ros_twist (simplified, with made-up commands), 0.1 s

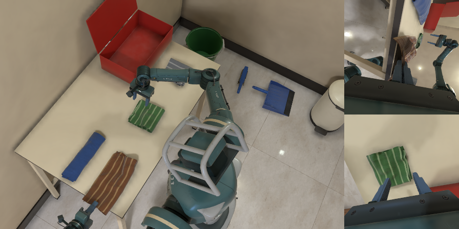R 494 -317 106, 0 11 -99, 100 2 1, 60. L 403 215 30, 0 -93 -37, -1 -37 93, 3. Base. Camera -18 490 1758, 18 -44 -88, -86 -50 7

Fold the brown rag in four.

right_twist: {linear: {x: 0.000, y: 0.000, z: 0.000}, angular: {x: 0.00, y: 0.00, z: 0.00}}
right_gripper: {position: 0.060}
left_twist: {linear: {x: 0.000, y: -0.021, z: 0.089}, angular: {x: 0.55, y: -0.03, z: 0.01}}
left_gripper: {position: 0.000}
cmd_vel: {linear: {x: 0.000, y: 0.000}, angular: {z: 0.00}}
